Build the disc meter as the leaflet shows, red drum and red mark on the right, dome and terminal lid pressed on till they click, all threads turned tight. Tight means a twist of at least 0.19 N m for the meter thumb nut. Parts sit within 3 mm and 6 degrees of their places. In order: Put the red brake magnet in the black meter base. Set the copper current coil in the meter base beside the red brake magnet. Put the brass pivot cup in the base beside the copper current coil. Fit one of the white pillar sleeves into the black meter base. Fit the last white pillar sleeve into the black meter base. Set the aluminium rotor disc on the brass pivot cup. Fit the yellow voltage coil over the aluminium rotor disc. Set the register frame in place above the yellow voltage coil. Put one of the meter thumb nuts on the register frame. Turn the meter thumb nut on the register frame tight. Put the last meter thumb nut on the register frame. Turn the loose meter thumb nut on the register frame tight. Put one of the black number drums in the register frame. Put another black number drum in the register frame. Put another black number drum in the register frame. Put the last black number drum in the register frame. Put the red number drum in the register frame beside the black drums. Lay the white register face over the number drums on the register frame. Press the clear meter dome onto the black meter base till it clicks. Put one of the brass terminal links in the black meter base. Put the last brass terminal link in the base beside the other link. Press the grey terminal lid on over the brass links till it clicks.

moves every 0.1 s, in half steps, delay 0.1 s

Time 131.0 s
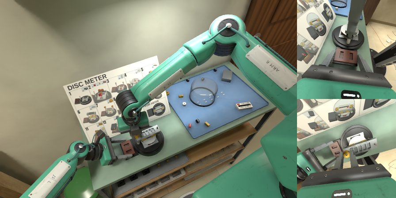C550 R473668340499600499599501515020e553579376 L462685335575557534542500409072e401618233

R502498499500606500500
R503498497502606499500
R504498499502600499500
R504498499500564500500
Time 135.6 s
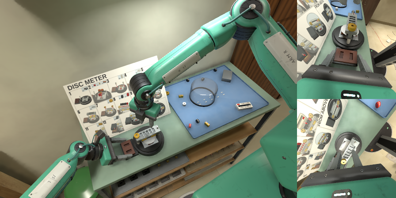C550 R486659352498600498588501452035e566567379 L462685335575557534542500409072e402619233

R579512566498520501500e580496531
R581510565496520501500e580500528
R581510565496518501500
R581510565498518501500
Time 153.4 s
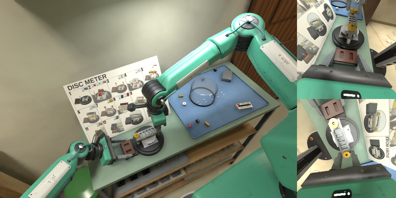C550 R495667351499600500466499594029e575586391 L462685335575557535542500409072e402618233

R502498499500394500500
R502498499500394500500
R503498497500394500500
R504498499500394500500e500514503
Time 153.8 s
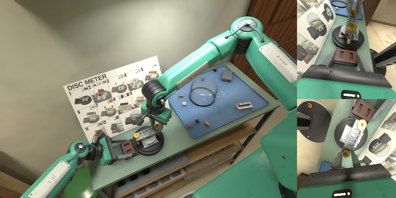C550 R495667351499600501410499543029e576589392 L462685335575557535542500409072e401618233

R503498500500394500500
R503498500500394500500
R502500499500394500500
R503500497500394500500
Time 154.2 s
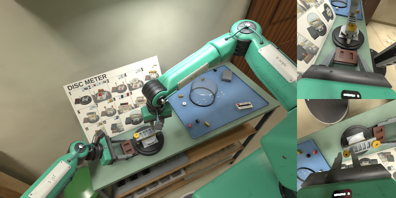C550 R495666351499600500406499467029e576592393 L462685335575557535542500409072e402618233

R502498499500394500500e498512501
R503498500500394500500
R503498500502394499500
R504498499502394499500e497506500
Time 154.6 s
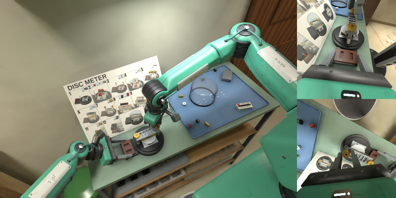C550 R495667350499600500457500410029e577595393 L462685335575557535542500409072e402619233

R502498499500418500500
R502498499500460500500
hold
hold
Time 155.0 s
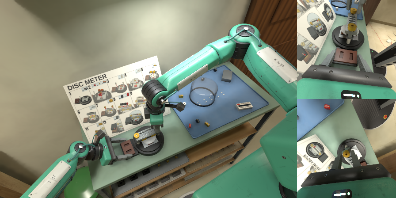C550 R494667350499600500504500400029e577596393 L462685335575557535542500409072e401619233

R503498500500500500471
hold
hold
hold
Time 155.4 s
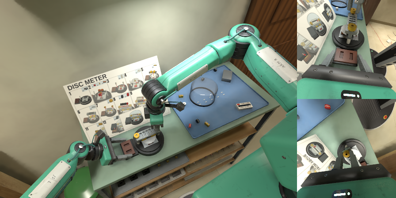C550 R494666350499600500504500400021e576596393 L462685335575557535542500409072e401619233

R504500499500524500500
R504500499500566500500
R504500499500596500500
R504500499500606500500
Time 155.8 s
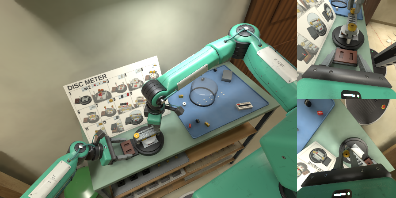C550 R494667351499600500473500404021e576596393 L462685335575557535542500409072e402619233

R503500497501606502500e497488497
R503500497501606502500
R503500497498606501500
R503500497498606501500e497490497
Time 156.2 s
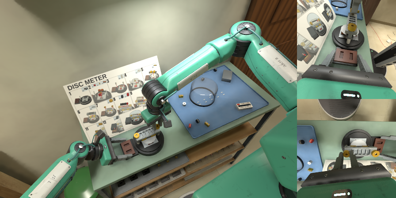C550 R495667351499600501413500451021e576593393 L462685335575557535542500409072e402619233

R503500497498606501500
R503500497500606500500
R503500497500606500500
R502500499501606502500e496484495
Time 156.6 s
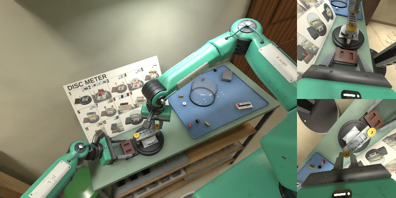C550 R495667350500600500404500528021e576591392 L462685335575557535542500409072e401619233

R502500499501608502500
R502500499501608502500
R502500499501606502500e495484494
R502500499501606502500
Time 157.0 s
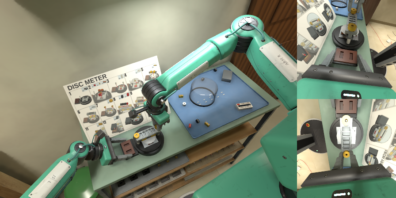C550 R495667350500600500452499588020e575588391 L462685335575557535542500409072e402619233

R502500499501606502500
R502500499500606503500
R502500499501604502500e496480493
R502500499500606500500
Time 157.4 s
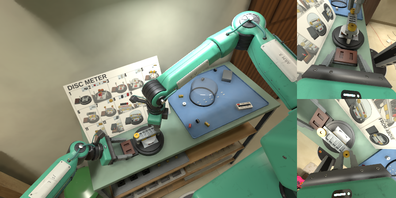C550 R495667350499600500529500596020e575584390 L462685335575557535542500409072e402619233

R502500499500606500500
R502500499500606500500e494478490
R502500499500606500500
R502500499501606502500
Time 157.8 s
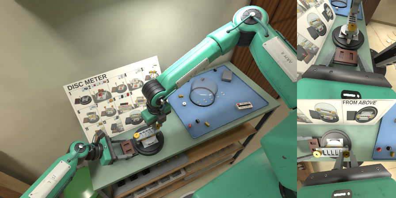C550 R495667350499600500588500547020e574579388 L462685335575557535542500409072e402619233

R503500500501606502500
R503500500500606500500
R503500500500606500500e491470484
R503500500500606500500
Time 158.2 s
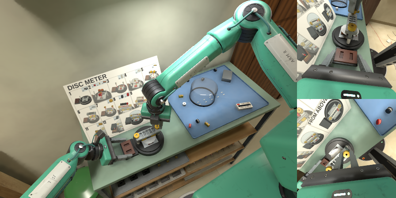C550 R495667350499600500596501471020e573574385 L462685335575557535542500409072e401619233

R503500500500582500500
R503498500500542500500
hold
hold
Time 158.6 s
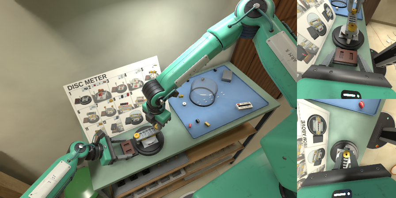C550 R495667350499600500572501430020e572568382 L462685335575557535542500409072e401619233

R503498500500500500510
R503498500500500500509
R503498497500492500500
R503498497500456500500
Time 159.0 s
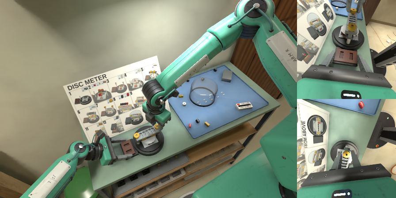C550 R495667351499600500572500431029e572568382 L462685335575557535542500409072e402619233

R502500499500416500500
R503500500500398500500
R503498500500394500500
R502498499501394502500
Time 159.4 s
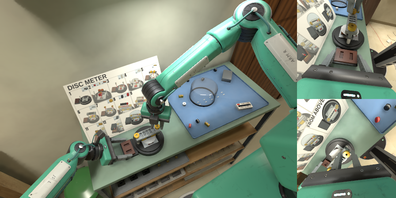C550 R495667351500600500599500484029e573573385 L462685335575557535542500409072e402619233

R502498499501394502500
R504500499500394500500e504524510
R503500500500396500500
R502498499500396500500
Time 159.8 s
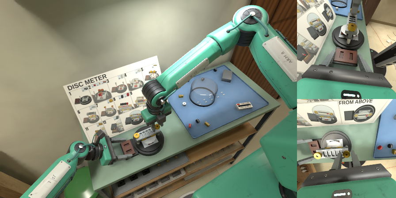C550 R495667351499600501581500559029e574578388 L462685335575557535542500409072e401619233

R502498499500394500500
R504500499500394500500
R504498499500394500500e500520506
R503498500500394500500
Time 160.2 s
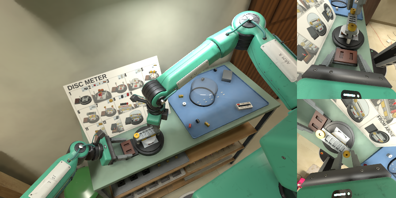C550 R495667350499600500516500599029e575584390 L462685335575557535542500409072e402619233

R502498499500394500500
R502500499500394500500
R503500500500394500500e501516504
R503498500500394500500
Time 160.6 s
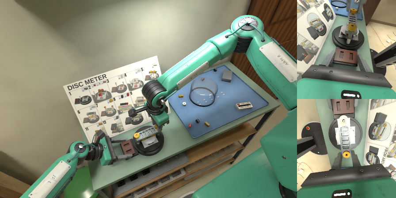C550 R495667350499600501442499581029e576588391 L462685335575557535542500409072e402619233

R503498497500394500500
R503498497499396498500
R502498499500394500500
R503498500500394500500e500514503
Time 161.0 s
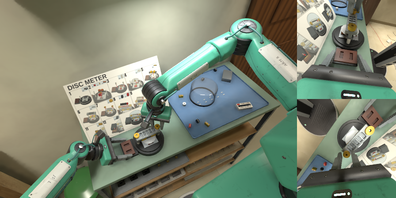C550 R495667350499600500401499517029e576591392 L462685335575557535542500409072e402619233

R503500500500394500500
R502498499500394500500
R502498499500394500500
R503498500500394500500e497508500
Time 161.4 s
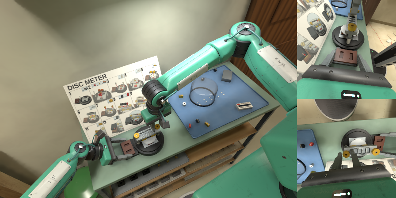C550 R494667350499600500419499441029e576594393 L462685335575557535542500409072e401618233

R503500500500396500500
R504498499500394500500
R504498499500400500500
R503498500500438500500
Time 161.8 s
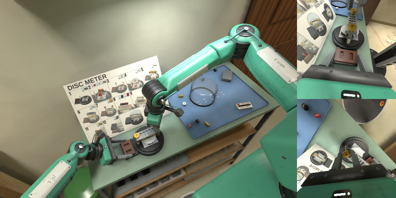C550 R495667350499600500483500401029e577596393 L462685335575557535542500409072e402619233

hold
hold
R502498499501500502471
hold
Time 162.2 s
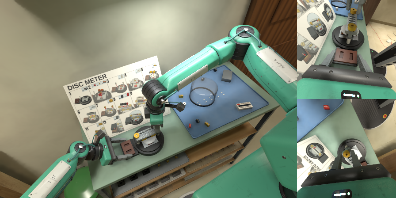C550 R495667351499600500501500400029e577597394 L462685335575557535542500409072e402619233

R504498499500500500500
hold
R504498499500508500500
R504500499500544500500
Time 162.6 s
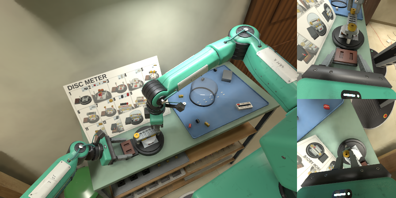C550 R494667350499600500501500400020e577597394 L462685335575557535542500409072e402619233

R504500499500582500500e493488495
R504500499500602500500
R503500497500606500500
R503500497500606500500
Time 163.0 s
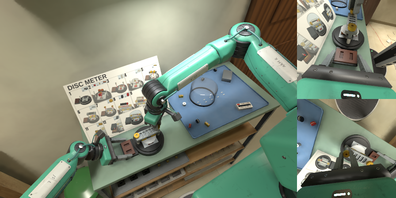C550 R495667351499600500444500417020e577595393 L462685336575557535542500409072e401619233

R503500497500606500500
R503500497500606500500e497486497
R503500497500606500500
R503500497500606500500
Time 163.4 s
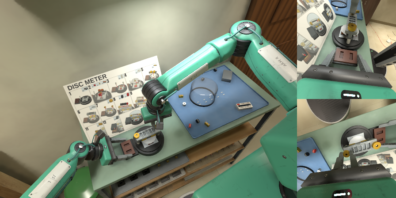C550 R495667351499600500402499481020e576593393 L462685336575557535542500409072e402619233

R503500497500604500500
R500500497500606500500e496486495
R500500497501606502500
R500500497501606502500
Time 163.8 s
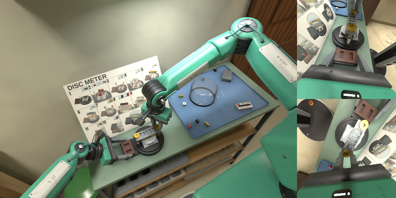C550 R495667351500600500417500555020e576590392 L462685336575557535542500409072e402619233

R500500497501606502500
R500500497500606503500
R500500497500604503500e498480494
R502500499501606502500
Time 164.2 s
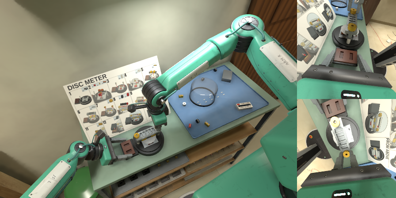C550 R495667350500600500481500598020e575587391 L462685335575557535542500409072e402619233

R500500500501606502500
R500500500501606502500
R500500500501606502500
R500500500501606502500e495478491
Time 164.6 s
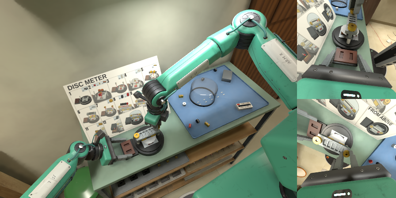C550 R495667350499600500555500583020e575583389 L462685335575557535542500409072e402619233

R500500500501604502500
R500500500500606500500
R501500502500606500500
R503500500501606502500e490472485
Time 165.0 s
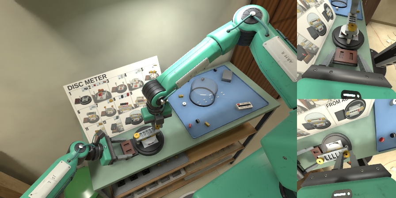C550 R495667350499600500598501520020e574578388 L462685335575557535542500409072e401619233

R503500500501606502500
R503500500500604500500
R503500500500598500500
R503500500500562500500
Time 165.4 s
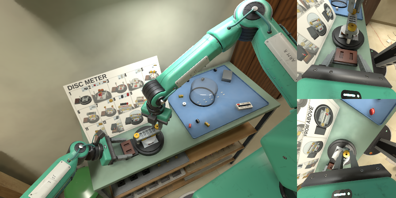C550 R494667350499600500584501446020e572572385 L462685335575557535542500409072e401618233

R503500500500524500500
hold
hold
R503498500500500500510
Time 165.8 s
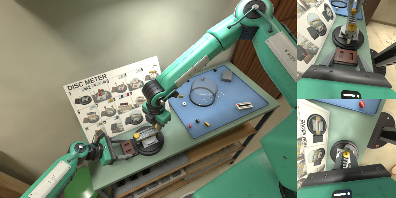C550 R494667350499600500572501431020e572570383 L462685335575557535542500409072e401618233

R503498500500500500509
hold
hold
R504498499500492500500
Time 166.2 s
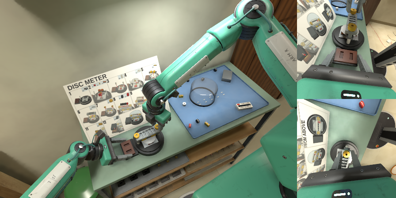C550 R495667350499600500572501431029e572570383 L462685335575557535542500409072e402618233

R504500499500456500500
R502500499500416500500
R502498499500398500500
R503498500500396500500e501526510
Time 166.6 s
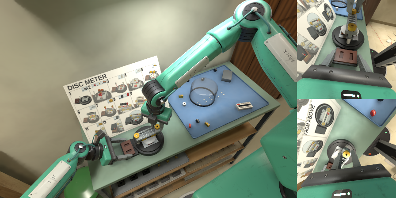C550 R495667350499600500594501466029e573573385 L462685335575557535542500409072e402618233

R503498500501394502500
R502498499501394502500
R503498497500394500500
R503500500500394500500
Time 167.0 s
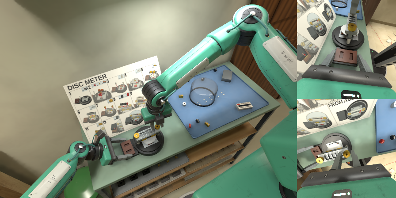C550 R495667350499600500591501542029e574578387 L462685335575557535542500409072e402619233

R503500500500396500500
R503500500500394500500e501520507
R502498499500394500500
R502498499500394500500
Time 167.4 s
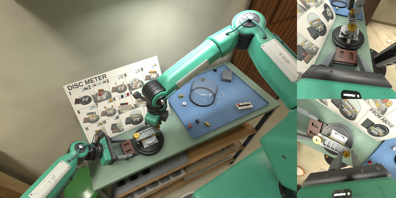C550 R495667351499600500535500594029e575583390 L462685335575557535542500409072e402618233

R504498499500394500500
R503498500500394500500
R503500500500394500500e501518504
R502498499500396500500
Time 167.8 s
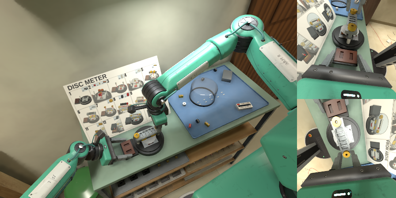C550 R495667351499600500458499591029e575587391 L462685335575557535542500409072e402618233

R503498497500394500500
R503498497500394500500
R503498500500394500500e500514503
R503498500500392500500
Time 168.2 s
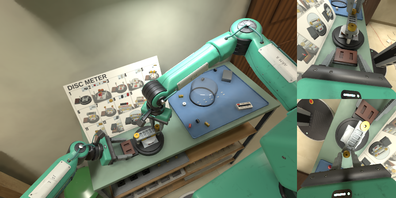C550 R495667350499600500406499535029e576591392 L462685335575557535542500409072e401619233

R502500499500394500500
R502500499500394500500
R503498500500394500500e498510501
R503498500500394500500
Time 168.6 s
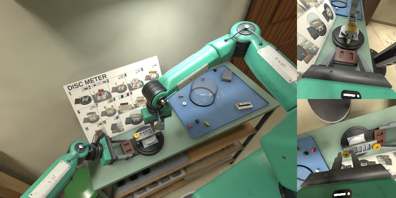C550 R494667350499600500409499458029e576594393 L462685335575557535542500409072e402619233

R504498499500394500500
R504498499500394500500
R503498500502394499500
R502498499502400499500
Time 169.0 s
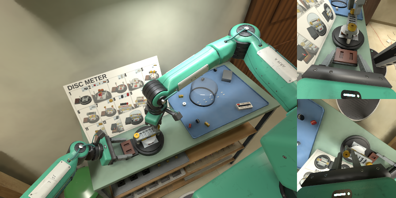C550 R495667351499600500466500406029e577596393 L462685335575557535542500409072e402618233

R502498499500438500500
hold
R503500500500498500500
R503500497500500500471
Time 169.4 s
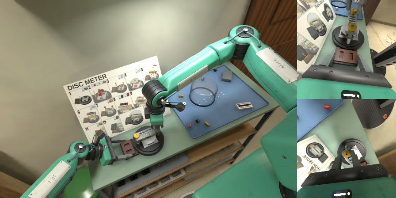C550 R495667351499600500502500400029e577598394 L462685335575557535542500409072e402618233

hold
hold
hold
R503498500500508500500e499494498
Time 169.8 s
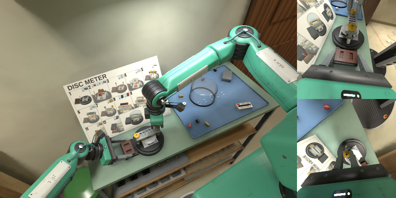C550 R495667350499600500502500400020e577598394 L462685335575557535542500409072e402618233

R503498500500544500500e497488497
R503498500500582500500
R502498499500602500500
R502498499500606500500
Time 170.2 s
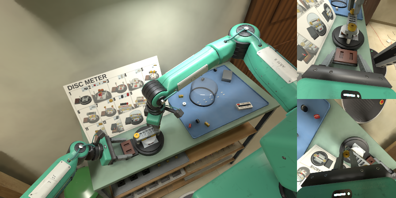C550 R495667350499600500463500407020e577596393 L462685335575557535542500409072e402619233

R502498499500606500500
R502498499501604502500
R502498499501604502500e497486497
R502498499500606500500
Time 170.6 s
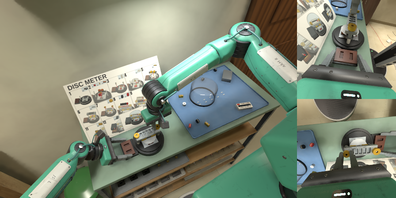C550 R495667351499600500408500460020e576595393 L462685335575557535542500409072e402619233

R502498499500606500500
R502498499501606502500
R502498499501606502500e496484495
R502498499501604502500
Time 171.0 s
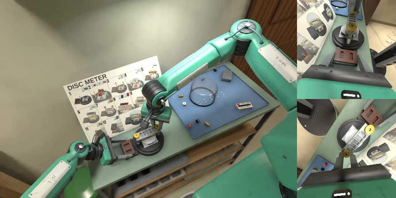C550 R495667351500600500407499538020e576592392 L462685335575557535542500409072e402618233

R502498499501604502500
R502498499501606502500e495486494
R502498499501606502500
R502498499501606502500
